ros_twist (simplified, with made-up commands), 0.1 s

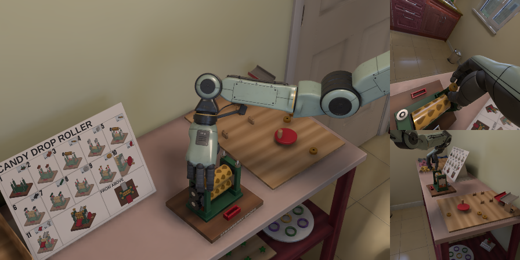R 552 442 171, 1 0 -100, -53 85 0, 27, tips 19 33 148, 31 79 150, 8 79 149, -13 49 80. Base. Camera -197 1321 1358, 51 -56 -66, -74 -67 0

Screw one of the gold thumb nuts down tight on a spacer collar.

twist: {linear: {x: 0.000, y: 0.000, z: 0.000}, angular: {x: 0.02, y: -0.01, z: 0.75}}
gripper: {position: 0.025}
thumb: {thumb_x: -0.002, thumb_y: 0.009, thumb_z: -0.001}
index: {index_x: 0.000, index_y: -0.019, index_z: 0.000}
middle: {middle_x: 0.000, middle_y: -0.014, middle_z: -0.003}
ring: {ring_x: 0.000, ring_y: 0.000, ring_z: 0.000}
cmd_vel: {linear: {x: 0.000, y: 0.000}, angular: {z: 0.00}}
